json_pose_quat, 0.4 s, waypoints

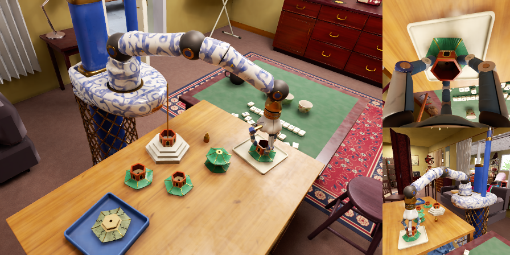R 675 210 56, 7 0 -100, -70 71 -5, 48, tips 0 -31 146, 28 16 146, -29 16 146. Base. Camera 930 -557 757, -49 59 -64, 73 68 5
{"arm": {"position": [0.675, 0.210, 0.056], "rotation": [0.030, -0.380, 0.924, -0.012], "gripper": 0.048, "thumb": [0.000, -0.031, 0.146], "index": [0.028, 0.016, 0.146], "middle": [-0.029, 0.016, 0.146]}, "base": [0.000, 0.000, 0.000]}

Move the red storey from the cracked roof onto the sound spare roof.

{"arm": {"position": [0.674, 0.210, 0.061], "rotation": [0.035, -0.385, 0.922, -0.012], "gripper": 0.052, "thumb": [0.000, -0.034, 0.147], "index": [0.030, 0.017, 0.147], "middle": [-0.031, 0.017, 0.147]}}
